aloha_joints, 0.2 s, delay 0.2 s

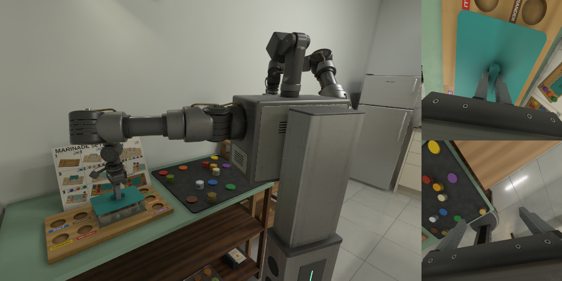R joints 133 25 -128 88 -75 39 145, 560 -279 1179, 0 0 -100, 0 -100 0, 110. L joints 96 87 -115 100 -71 -3 33, 338 613 879, 0 0 -100, 93 36 0, 15. Torso joints 764. Base. Camera -564 490 1402, 90 -31 -30, -31 -95 3
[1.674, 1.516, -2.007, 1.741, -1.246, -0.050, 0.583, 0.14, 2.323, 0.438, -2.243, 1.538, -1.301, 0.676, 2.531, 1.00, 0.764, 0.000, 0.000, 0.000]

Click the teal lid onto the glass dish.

[1.642, 1.505, -2.023, 1.730, -1.197, -0.055, 0.581, 0.07, 2.322, 0.438, -2.243, 1.538, -1.301, 0.676, 2.531, 1.00, 0.764, 0.000, 0.000, 0.000]
